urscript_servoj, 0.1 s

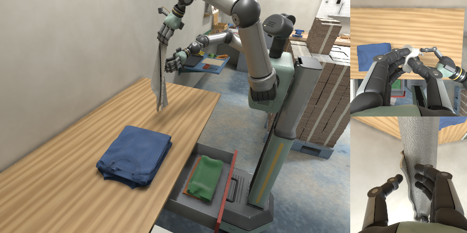R joints 106 32 -96 105 -20 -8 16, 625 127 1219, 47 82 -32, -87 49 -1, 25, tips 0 -22 144, 23 22 146, 0 21 146, -23 21 146. L joints 160 17 -133 79 -71 44 -130, 606 186 1378, 46 1 -89, -6 -100 -4, 2, tips 0 6 143, 23 -7 145, 0 -13 148, -23 -5 144. Torso joints 724. Base. Camera 128 1176 1635, 31 -77 -55, -92 -39 3
servoj([1.8424, 0.5556, -1.6707, 1.8393, -0.3501, -0.1318, 0.2849]) # right
rq_move(204) # right
set_thumb([0.000, -0.022, 0.144]) # right
set_index([0.023, 0.022, 0.146]) # right
set_middle([0.000, 0.021, 0.146]) # right
set_ring([-0.023, 0.021, 0.146]) # right
servoj([2.7914, 0.2947, -2.3281, 1.3824, -1.2360, 0.7711, -2.2640]) # left
rq_move(252) # left
set_thumb([0.000, 0.006, 0.143]) # left
set_index([0.023, -0.007, 0.145]) # left
set_middle([0.000, -0.013, 0.148]) # left
set_ring([-0.023, -0.005, 0.144]) # left
set_torso([0.724])
set_base([0.000, 0.000, 0.0000])

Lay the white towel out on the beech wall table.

rq_move(214) # right
set_thumb([0.000, -0.018, 0.143]) # right
set_index([0.023, 0.018, 0.146]) # right
set_middle([0.000, 0.018, 0.146]) # right
set_ring([-0.023, 0.018, 0.146]) # right
rq_move(255) # left
set_thumb([0.000, -0.001, 0.139]) # left
set_index([0.023, -0.006, 0.144]) # left
set_middle([0.000, -0.002, 0.144]) # left
set_ring([-0.023, -0.006, 0.144]) # left
